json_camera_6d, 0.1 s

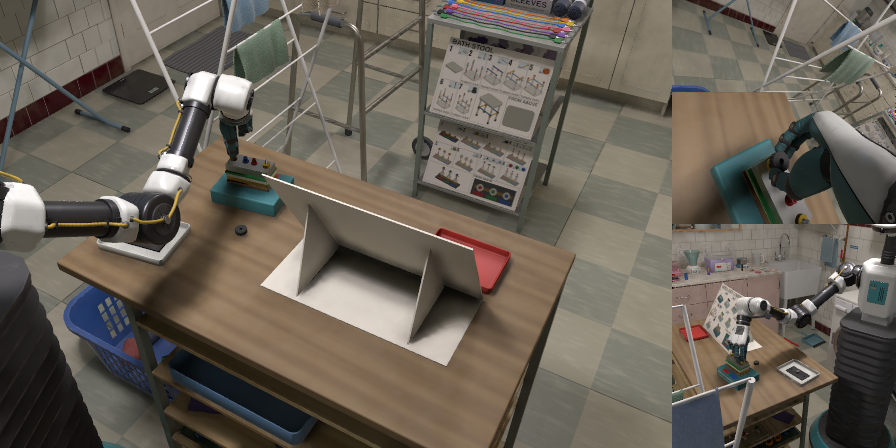R -242 -175 1532, 1 77 64, -22 -62 75, 20, tips 17 30 124, 23 65 125, 7 64 125, -9 41 58, -21 40 52. Base. Camera 993, -1 -76 -65
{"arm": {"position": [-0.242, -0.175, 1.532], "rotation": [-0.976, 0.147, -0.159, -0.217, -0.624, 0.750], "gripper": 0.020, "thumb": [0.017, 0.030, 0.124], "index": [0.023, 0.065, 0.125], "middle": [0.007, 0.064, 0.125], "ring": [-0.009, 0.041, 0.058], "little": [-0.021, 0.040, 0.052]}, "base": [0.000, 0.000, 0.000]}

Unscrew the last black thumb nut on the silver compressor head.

{"arm": {"position": [-0.243, -0.177, 1.532], "rotation": [-0.843, 0.351, -0.407, -0.538, -0.545, 0.643], "gripper": 0.005, "thumb": [0.016, 0.035, 0.123], "index": [0.023, 0.063, 0.125], "middle": [0.007, 0.062, 0.124], "ring": [-0.009, 0.041, 0.057], "little": [-0.021, 0.040, 0.052]}, "base": [0.000, 0.000, 0.000]}
